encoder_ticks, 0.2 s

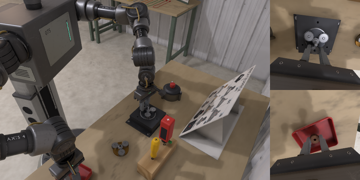R joints 96 66 -125 127 -65 -15 -10, 350 -412 875, 0 0 -100, -39 -92 0, 28. L joints 96 -6 -114 75 -67 12 -38, 538 -9 919, 0 0 -100, -50 -87 0, 28. Torso joints 778. Base. Camera 662 -694 1616, -19 74 -65, 97 26 2
3138,2796,628,3492,1314,1874,1933,28,3135,1984,746,2901,1286,2182,1617,28,778,0,0,2048

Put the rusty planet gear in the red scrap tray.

3091,2800,664,3478,1315,1859,1918,0,3133,1983,745,2900,1288,2180,1617,0,775,0,0,2048
